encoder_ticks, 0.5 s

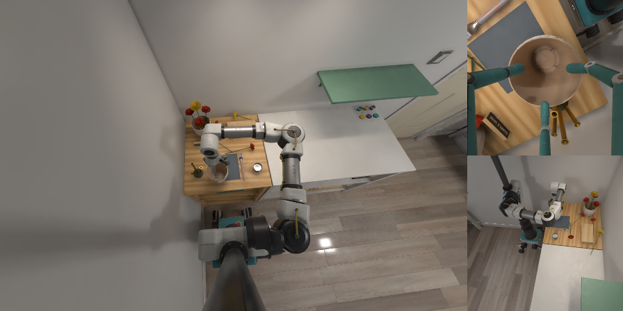R joints 96 17 -91 103 -87 89 146, 400 71 967, 0 -1 -100, -50 86 0, 72, tips 0 -42 200, 37 22 200, -37 21 200. Torso joints 350. Base. Camera 72 -8 1853, 42 -3 -91, -8 -100 0
3143,2239,1009,3224,1064,3065,3714,72,0,-42,200,37,22,200,-37,21,200,350,0,0,2048

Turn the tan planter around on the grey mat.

3132,2238,988,3226,1048,3043,3715,94,0,-54,200,47,27,200,-47,27,200,351,0,0,2048
